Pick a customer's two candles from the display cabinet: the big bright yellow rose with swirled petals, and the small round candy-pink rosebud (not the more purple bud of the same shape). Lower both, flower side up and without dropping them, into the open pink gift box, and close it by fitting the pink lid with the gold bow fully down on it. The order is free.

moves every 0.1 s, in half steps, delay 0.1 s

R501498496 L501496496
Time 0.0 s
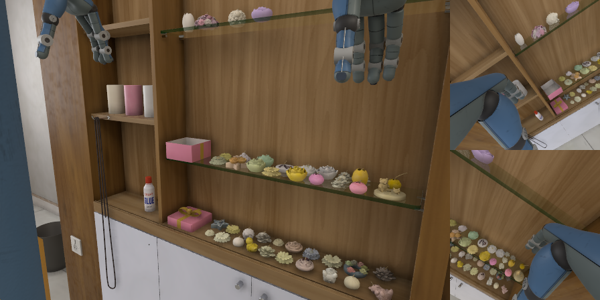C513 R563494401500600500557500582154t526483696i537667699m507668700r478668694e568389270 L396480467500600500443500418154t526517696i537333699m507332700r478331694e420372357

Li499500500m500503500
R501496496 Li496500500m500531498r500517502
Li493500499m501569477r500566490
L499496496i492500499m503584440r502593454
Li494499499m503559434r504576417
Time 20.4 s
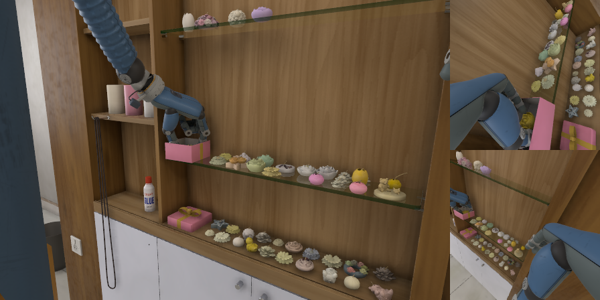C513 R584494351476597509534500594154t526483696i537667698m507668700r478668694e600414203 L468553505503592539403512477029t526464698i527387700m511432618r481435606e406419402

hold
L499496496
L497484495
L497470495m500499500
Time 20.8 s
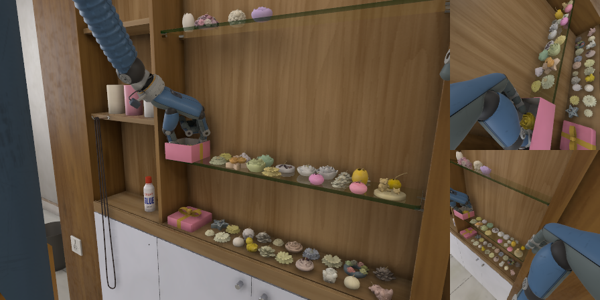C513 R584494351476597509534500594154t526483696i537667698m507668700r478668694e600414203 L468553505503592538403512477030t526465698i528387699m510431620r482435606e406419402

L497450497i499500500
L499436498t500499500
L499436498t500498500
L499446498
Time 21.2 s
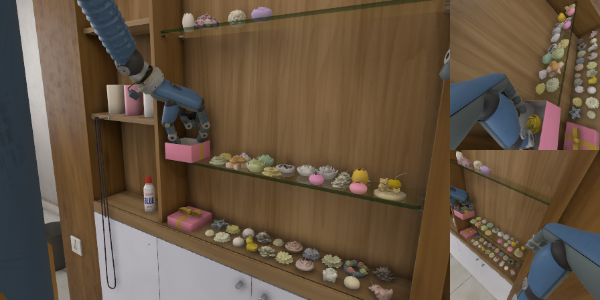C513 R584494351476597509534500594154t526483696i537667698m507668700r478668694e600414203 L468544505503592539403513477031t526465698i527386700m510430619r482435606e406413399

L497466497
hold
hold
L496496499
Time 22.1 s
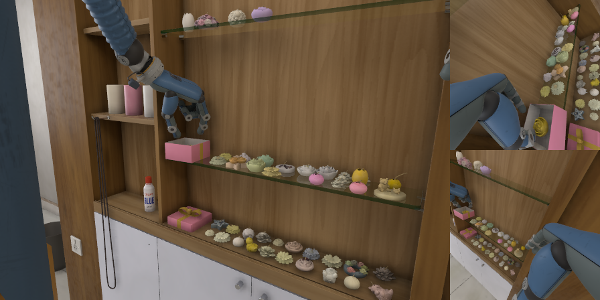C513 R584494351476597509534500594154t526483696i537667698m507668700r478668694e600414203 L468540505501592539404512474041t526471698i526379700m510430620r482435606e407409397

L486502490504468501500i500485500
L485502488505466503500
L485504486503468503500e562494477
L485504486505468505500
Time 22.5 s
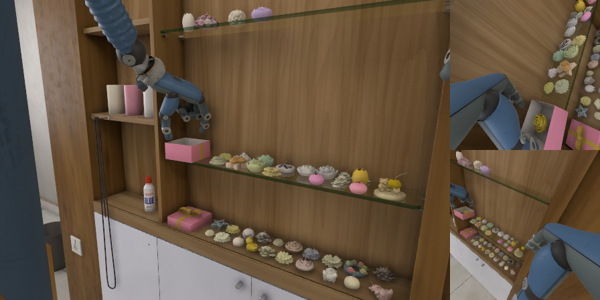C513 R584494351476597509534500594154t526483696i537667698m507668700r478668694e600414204 L465540505494591541410513459063t526486698i526364700m510430620r482435606e406407396

L486506488505464505500
L486504490507460506500e641522443
L484504492507458506500e642534437
L481502493509456506500e643546434
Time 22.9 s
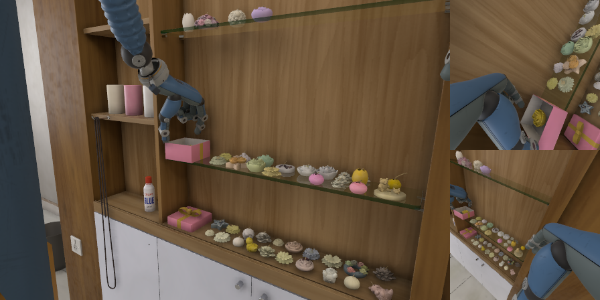C513 R585494350476597509534500594154t526483696i537667698m507668700r478668694e599414204 L462542503483590540422513439064t526487698i526364700m510430620r482435606e431406385

L479502493508456508500e639558433
L481500493508458508500e631566433
L483502494506460508500
L487500495507464506500
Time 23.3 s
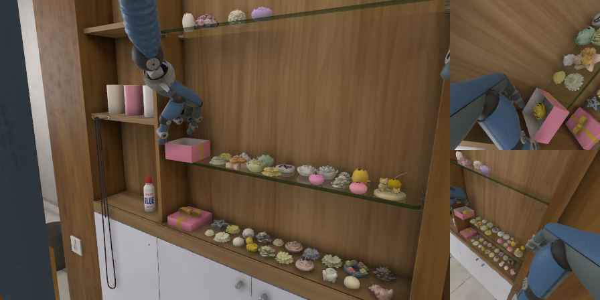C513 R585494350476597509534500594154t526483696i537667698m507668700r478668694e599414204 L458542502471588537439513422064t526487698i526364700m510430620r482435606e450412373

L490500498507470504500
L492502498507480504500
L496512499505490503500
L496526499
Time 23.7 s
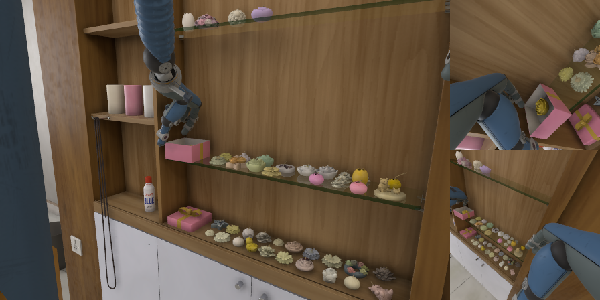C513 R585494350476597509534500594154t526483696i537667698m507668700r478668694e599414204 L456543502465587534450514414064t526487698i526364700m510430620r482435606e461420367

L498536500
L496542499
L498542500
L497542497
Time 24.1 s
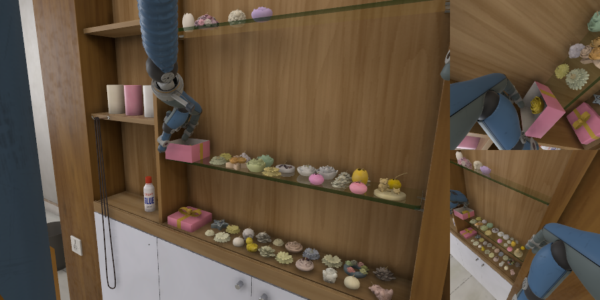C513 R585494350476597509534500594154t526483696i537667698m507668700r478668694e599414204 L456550502464587535451514414064t526487698i526364700m510430620r482435606e463426367

L496536499
L499530498
L508518494
L516508487
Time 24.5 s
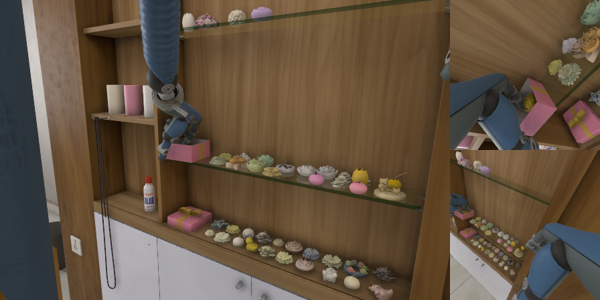C513 R585494350476597509534500594154t526483696i537667698m507668700r478668694e599414204 L457556502464587535451514414064t526487698i526364700m510430620r482435606e465432367

L523500483
L523496481
L522498479
L516498477
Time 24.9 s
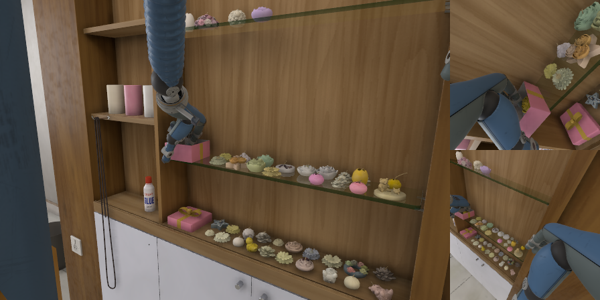C513 R585494350476597509534500594154t526483696i537667698m507668700r478668694e599414204 L461556499464586535450514414064t526487698i526364700m510430620r482435606e468433364

L511498474
L503498472
L499496471e501494496
L497496470e493484502
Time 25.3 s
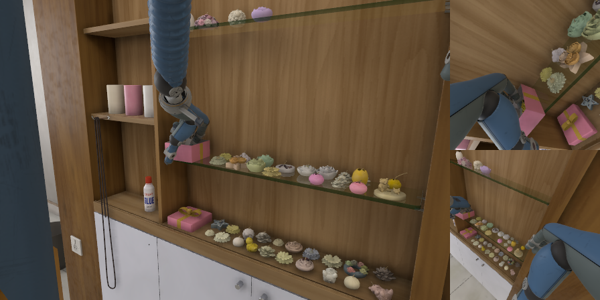C513 R585494350476597509534500594154t526483696i537667698m507668700r478668694e599414204 L463556495464586535450515414064t526487698i526364700m510430620r482435606e471432360

L495496472e490482508
L496496476e490484508
L494480490
L495458503
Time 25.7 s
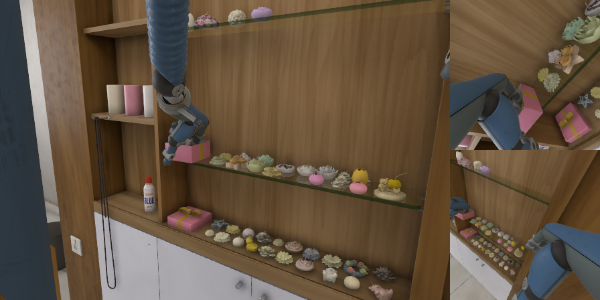C513 R585494350476597509534500594154t526483696i537667698m507668700r478668694e599414204 L462555491464586536450515415064t526487698i526364700m510430620r482435606e470428359

L496432507
L497418503
L496422501
L496440499
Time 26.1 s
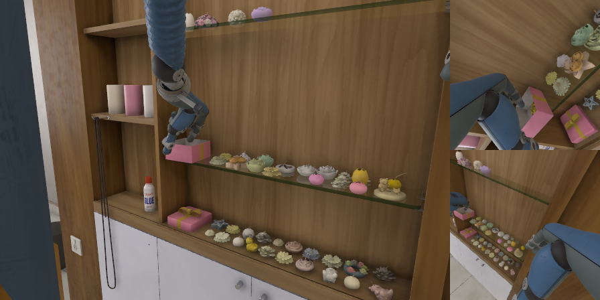C513 R585494350476597509534500594154t526483696i537667698m507668700r478668694e599414204 L462544492464586536450515415064t526487698i526364700m510430620r482435606e466418358

L496466499
hold
hold
hold
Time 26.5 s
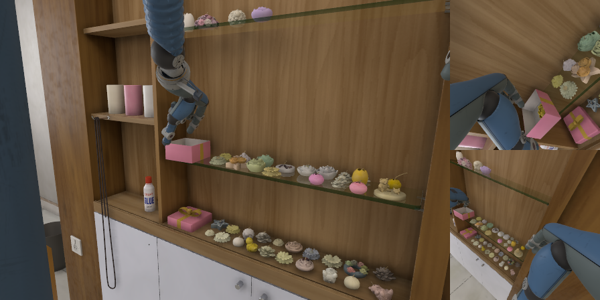C513 R585494350476597509534500594154t526483696i537667698m507668700r478668694e599414204 L462540492464586535450514414064t526487698i526364700m510430620r482435606e465415358

hold
L512496486498502500500t500497500i500502500
L529496474498504500500t500489500i500510500
L558496459497508497500t500487500i500512500
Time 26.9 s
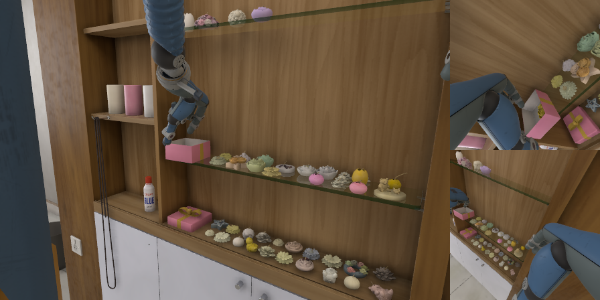C513 R585494350476597509534500594154t526483696i537667698m507668700r478668694e599414204 L464540490465587535450514415058t526483698i526367700m510430620r482435606e465414357

L578498446497512497500t500489500i500512500e510496478
L595496438495514497500t500491500i500512500e503486482
L602498431492516498500t500491500i500512500e498480485
L605496430492516498500t500491500i500505500e494478490
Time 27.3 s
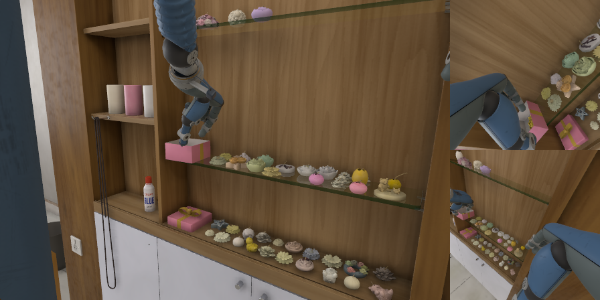C513 R585494350475597509534500594154t526483696i537667698m507668700r478668694e599414204 L479540481468588536444513418037t526469698i527383700m510430619r482435606e466410351

L607498428491516496500t500497500i500505500e491480494
L608498427491516496500i500501500e493484496
L610496427491518494500t500497499i500505499m500500499r500500499e495490497
L610494427491518494500t500496500i500503500m500500501r500500501e497494497
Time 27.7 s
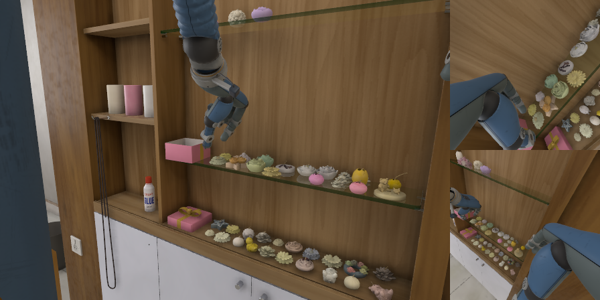C513 R585494350476597509534500594154t526483696i537667698m507668700r478668694e599414204 L498540469472589535437510423031t526465698i527386700m510430619r482435606e465405349

L607496428491518494500t500496500i500503500m500500499r500500499e500500498
L603498427491516496500t501494499i501505499m500500496r500499496e502504499
L603498427491516496500t501500500i500501500m500500501r500500501e506508501
L606498426491518496500t500502500r500500502e499508510
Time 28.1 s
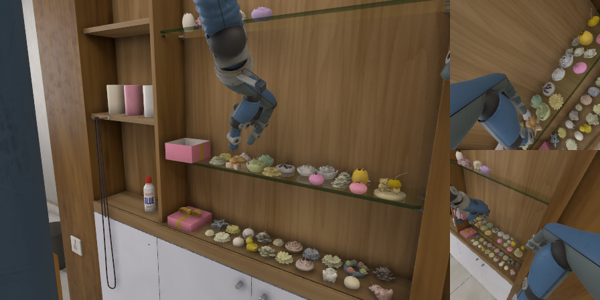C513 R585494350476597509534500594154t526483696i537667698m507668700r478668694e599414204 L517540457477591534430508429023t527459697i528391699m511430617r482435604e464403347

L608498425491518494500e487508534
L606498426493518494500m500499501e470508560
L605498428493518494500e455514587
L603496429493518494500e449526602
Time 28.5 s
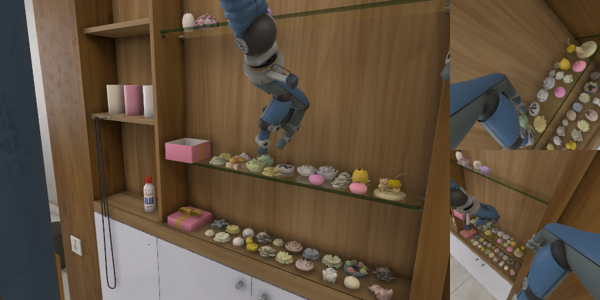C513 R585494350476597509534500594154t526483696i537667698m507668700r478668694e599414204 L536540445481593532423507436027t527462698i528389700m511430620r482435607e461403352

L605496430491518494500e450542607
L605494430491518494500e469554589
L605494430491518494500e493560560
L605494430491518494500e514562533
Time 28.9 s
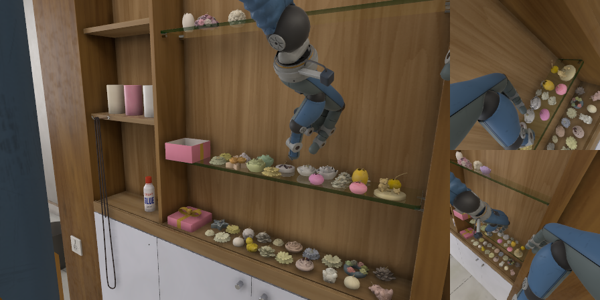C513 R585494351476597509534499594154t526483696i537667698m507668700r478668694e599414204 L552540434485594531418506443027t527462698i528389700m511430620r482435607e456406362

L605496430492518492500
L600496433494516492500
L590498440494514492500
L565506455495512495500
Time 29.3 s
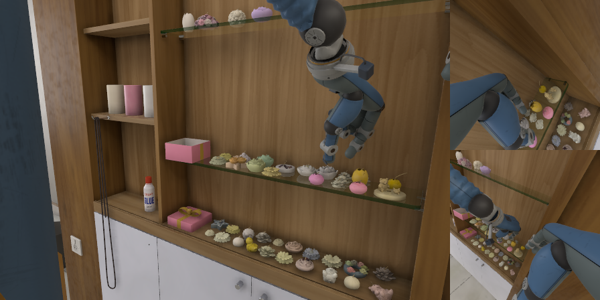C513 R585494350476597509534499594154t526483696i537667698m507668700r478668694e599414204 L573540422490596528413505451027t527462698i528389700m511430620r482435607e460415365

L540516471
L516514487
hold
L496500499
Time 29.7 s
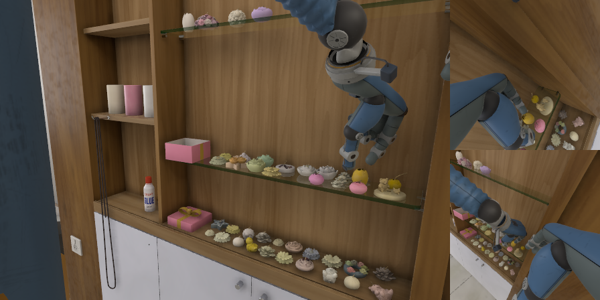C513 R585494350476597509534500594154t526483696i537667698m507668700r478668694e599414204 L578542418491596526412505454027t527462698i528389700m511430620r482435607e462420366

hold
hold
hold
L497514497500500498500e507538514
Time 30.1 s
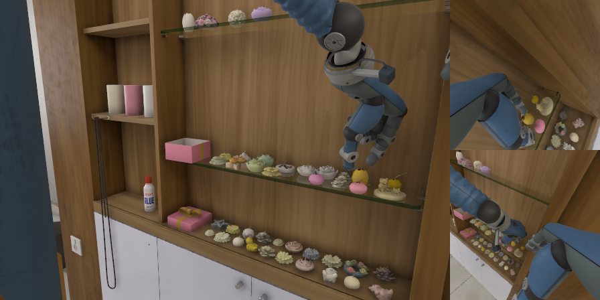C513 R585494350476597509534500594154t526483696i537667698m507668700r478668694e599414204 L578542418492596526411506454027t527462698i528389700m511430620r482435607e462420366

L497530497e504552524
L495548495
L495552497
L497550497
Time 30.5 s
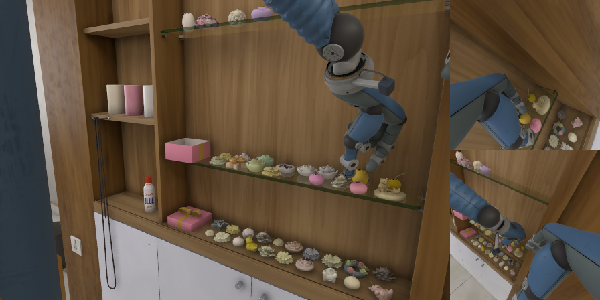C513 R585494350476597509534500594154t526483696i537667698m507668700r478668694e599414204 L579549418493596526411506454027t527462698i528389700m511430620r482435607e462425368

L497544497
L497536497
L495530497e507550512
L495520497
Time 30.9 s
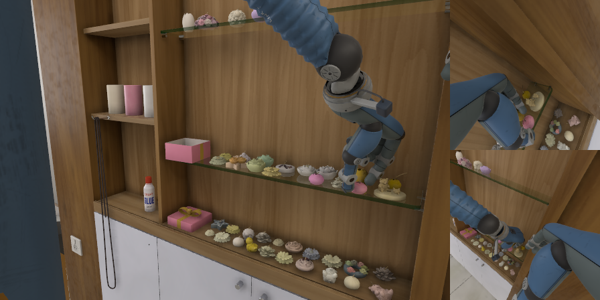C513 R585494350476597509534500594154t526483696i537667698m507668700r478668694e599414204 L579557418493596526411506454027t527462698i528389700m511430620r482435607e464429368

hold
hold
hold
hold
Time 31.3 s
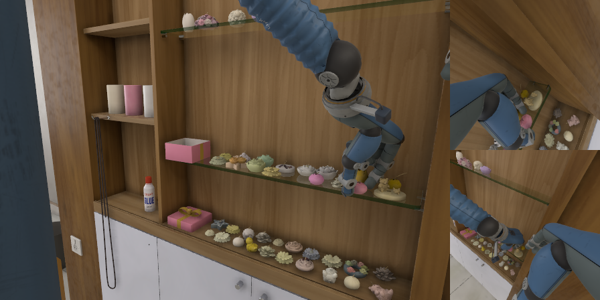C513 R585494350476597509534500594154t526483696i537667698m507668700r478668694e599414204 L579558418493596527411507454027t527462698i527389700m511430620r482435607e464431369

L492500498t500495500i500505500
L490498498
hold
Lt500496500i501506500
Li501506500
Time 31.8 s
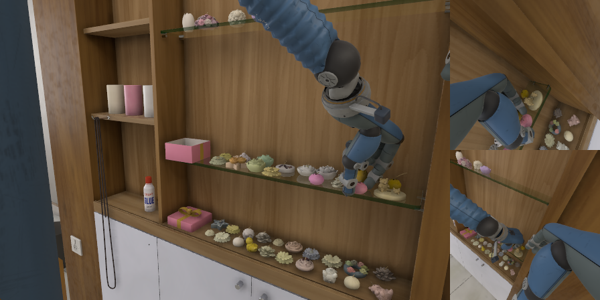C513 R585494350476597509534500594154t526483696i537667698m507668700r478668694e599414204 L579557418494596527411507454020t527457698i528392700m511430620r482435607e464430369

Lt500496500i501506500
Lt500499500i501504499m500500499r500500499
Lt500495499i501506498m500500496r500500496
Lt500492498i501509497m500501495r500500495
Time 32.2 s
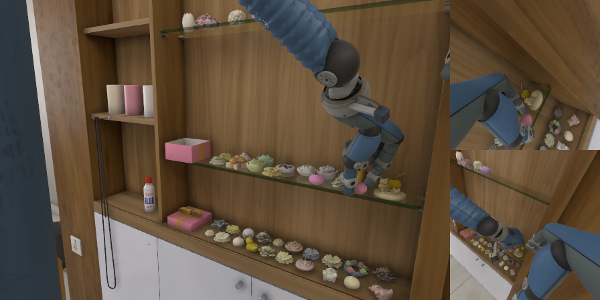C513 R585494350476597509534500594154t526483696i537667698m507668700r478668694e599414204 L579557418494596527411507454019t527456698i528394700m511430619r482435606e464430369

Lm500501495r500500495
L494488499t501491498i501509498m500500495r500500495
L494468499m500500495r500499495
L494440499m500500495r500499496
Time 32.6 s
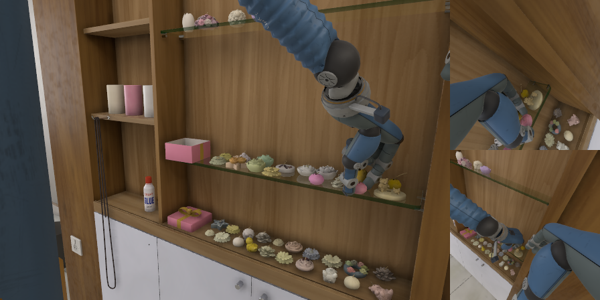C513 R585494350476597509534500594154t526483696i537667698m507668700r478668694e599414204 L578557418493596527411507454017t527456698i528395700m511430612r482435599e463429369

L494414499m500500495r500499496
L484404506500502500500m500500495r500499496
L464408520m500500495r500499496
L437428544500504502500
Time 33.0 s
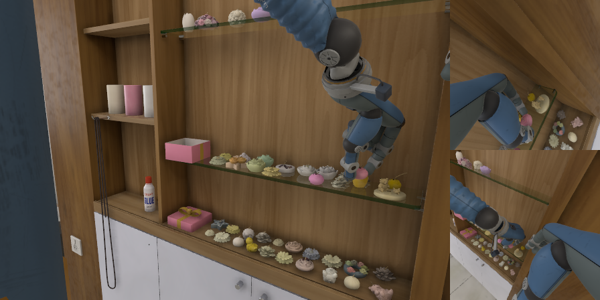C513 R585494350476597509534500594154t526483696i537667698m507668700r478668694e599414204 L578544418494596527411507455017t527456698i528395700m511430606r481433594e458420370

L411458566501504502500m500499497r500498497
L393484580501506502500e435478551
L383498586501506502500m500498498
L381500587501504502500
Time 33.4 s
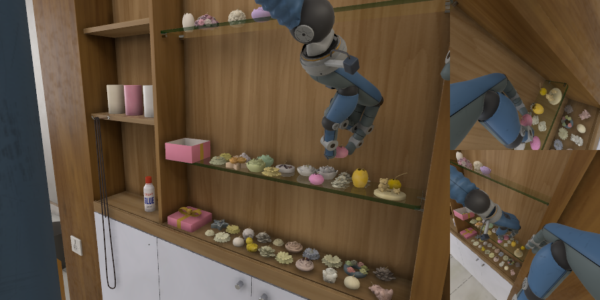C513 R585494350475597509534500594154t526483696i537667698m507668700r478668694e599414204 L564538429494596529410507457018t527456698i528395700m511429602r481431590e447412377

L381500585501504502500
L381500585503504503500
L379502586503504503500
L379502585503504503500
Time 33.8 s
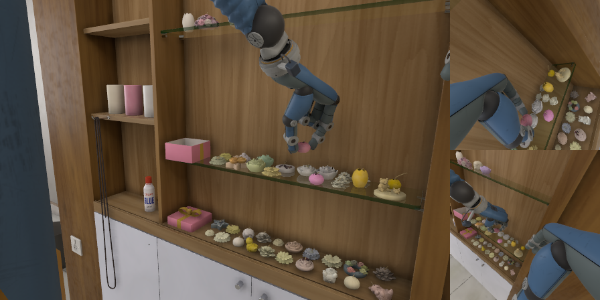C513 R585494350476597509534499594154t526483696i537667698m507668700r478668694e599414204 L548538442494595530409507460018t527456698i528395700m511428601r481431590e436409383

L379502586503504503500e429508544
L380502583501506504500e432508538
L380504583501506504500e440508532
L380504583503504505500e448504524
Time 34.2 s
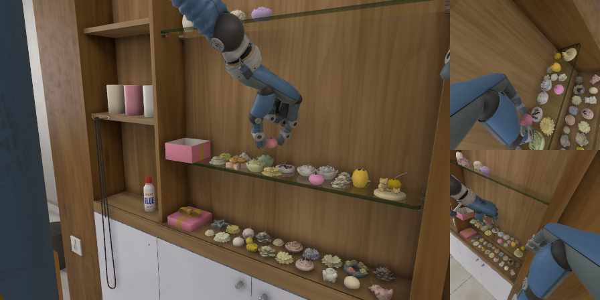C513 R585494350476597509534499594154t526483696i537667698m507668700r478668694e599414204 L526538459494594532407507464018t527456698i528395700m511428601r481431590e417408392

L380504581503504503500e461500517
L378506580503504503500e478496505
L380504581503504503500
L382502583503504503500e532486479
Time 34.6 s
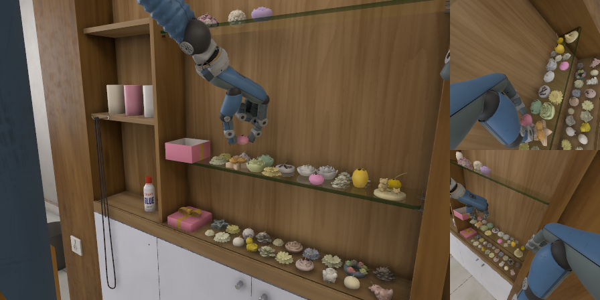C513 R585494350476597509534499594154t526483696i537667698m507668700r478668694e600415203 L507539473494594534406506468018t527456698i528395700m511428601r481431590e407407395

L382500583503504503500e537490483
L380502581503504503500e533502492
L382502583505504503500e522514504
L383502584505504503500
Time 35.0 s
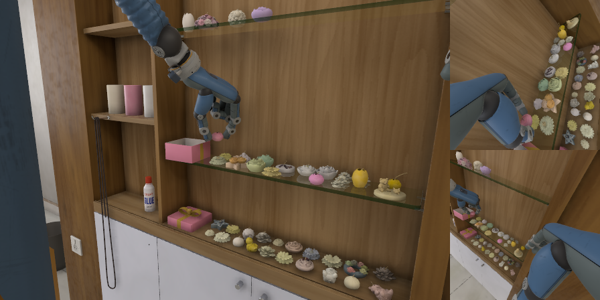C513 R585494350476597509534499594154t526483696i537667698m507668700r478668694e600414203 L491539486495593536405506471018t527455698i528395700m511428601r481431590e406405395

L389502579505504503500
L404502568
L424502553503502503500
L450500533
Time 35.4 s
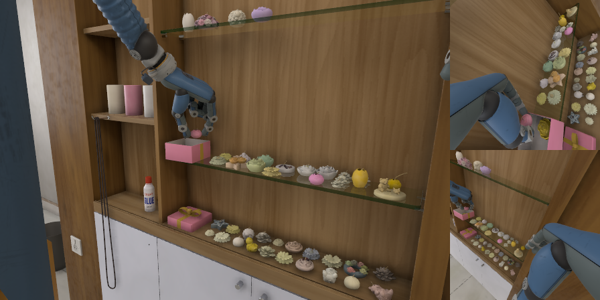C513 R584494351476597509534499594154t526483696i537667698m507668700r478668694e600414203 L471539501496592538404506474018t527456698i528395700m511428601r481431590e402408398

hold
L489496503
Lt502492498i501507499
Lt501495499i500504499m500500501
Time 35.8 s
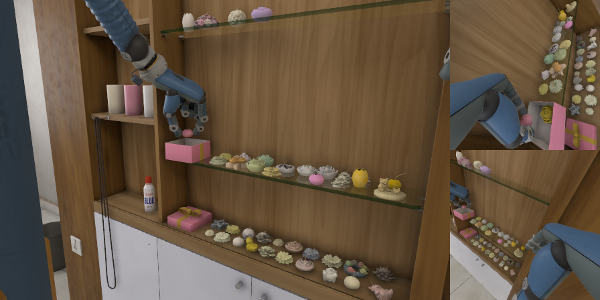C513 R584494351476597509534500594154t526483696i537667698m507668700r478668694e600414203 L467540505496592538403506475018t527456698i528395700m511428601r481431590e401409398

Lt500496499m500501503r500501503
L497500497501500502500t500497499m500501504r500502504
L496506499505500503500m500501504
L496516499509498506500m500500503r500501503e512524509
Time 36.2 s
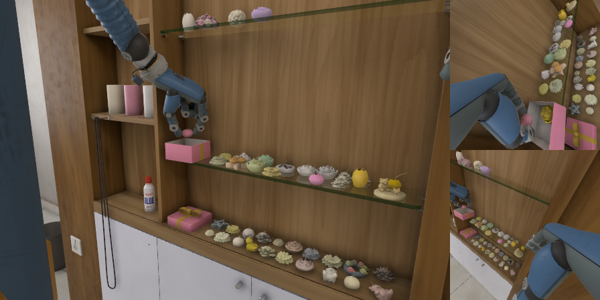C513 R584494351476597509534500594154t526483696i537667698m507668700r478668694e600414204 L467540505494592539403505474018t527456698i528394700m511429604r481433593e401409398

L497530497e504536517
L497542497507500504500e496544522
L497550497i500504500m500500501e493554527
L495554497e491558529
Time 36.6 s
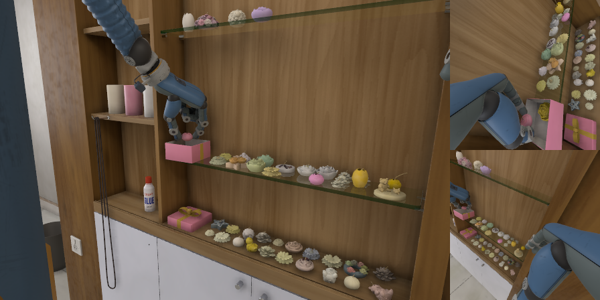C513 R584494350476597509534500594154t526483696i537667698m507668700r478668694e600414203 L467544505491590542404503474018t527456698i528395700m511429606r481433595e399411400

L495548497t500495499i500505499e494556525
L495538497500500498500t500494499i501507498m500500499r500499499e496550522
L497528497t500493499m500499497r500499497
L497522495t500492499i501507499m500499496r500499496
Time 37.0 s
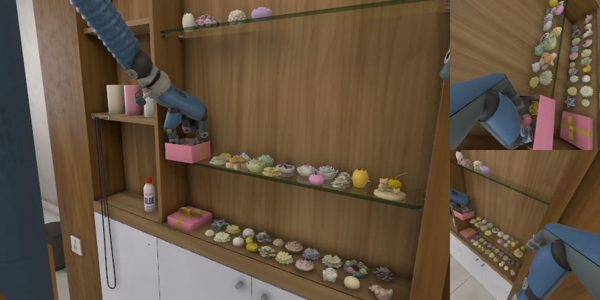C513 R584494351476597509534500594154t526483696i537667698m507668700r478668694e600415203 L466553505491590543403502474018t527456698i528395700m511429606r481433595e394419404

Lt501493499i501506499m500499496r500499497
L497506495t500496499i500504499m500500499r500500499
Lm500501502r500501502
Lm500501504r500501503
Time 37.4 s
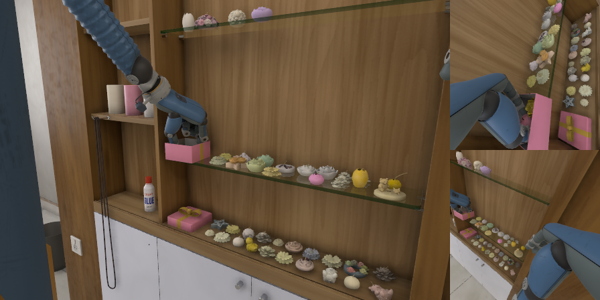C513 R584494351476597509534500594154t526483696i537667698m507668700r478668694e600415203 L466556505491590543403503474018t527455698i528394700m511428602r481432592e392421405

Lr500501503
hold
Lt500498500i500502500
Lt500501500i500501500m500500499r500500499
Lt500502500i500499500
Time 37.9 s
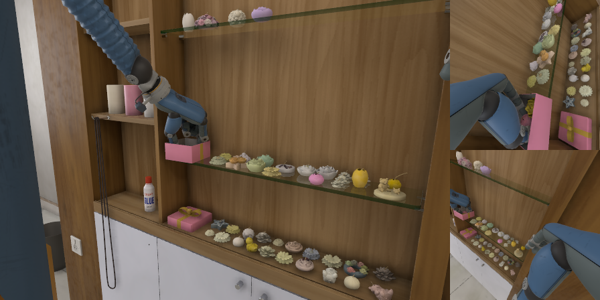C513 R584494351476597509534500594154t526483696i537667698m507668700r478668694e600414203 L466556505491590543403503474018t527456698i528394700m511429606r481433595e392421405

Lt500502500i500498500
hold
hold
hold
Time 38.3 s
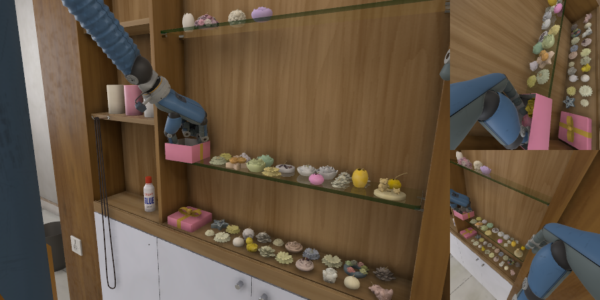C513 R584494351476597509534500594154t526483696i537667698m507668700r478668694e600414203 L466555505491590543403503474021t527457698i528393700m511429605r482433594e392421405

Lt500502500
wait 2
Li499498499
hold
L497490495t500503500
L497472495
L497452495
L497434495t499499500i500499500m499501514r500502512
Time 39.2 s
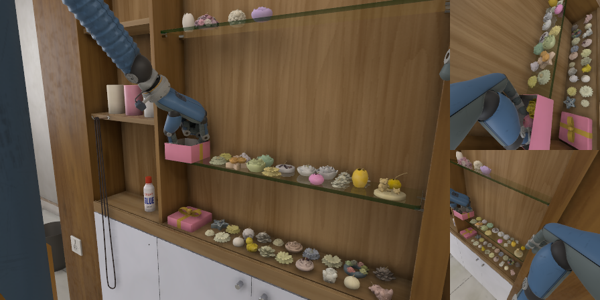C513 R584494351476597509534500594154t526483696i537667698m507668700r478668694e600415203 L467554505492590543403503474024t527460698i528391699m511429605r482433594e392420405

L497432495t499495500i500503500m499501512r500502510
L497438495t500492499i501506499m500500504r500500503
L495456497t500501500i500501500m500499504r500500503
L497476497
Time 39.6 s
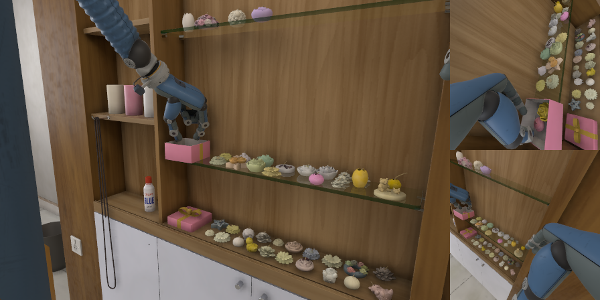C513 R584494350476597509534500594154t526483696i537667698m507668700r478668694e600414204 L467543505492590543403504474016t527454697i528394699m511430615r482435602e396412401

Lm500500504
Lm500500501
Lr500500501
hold
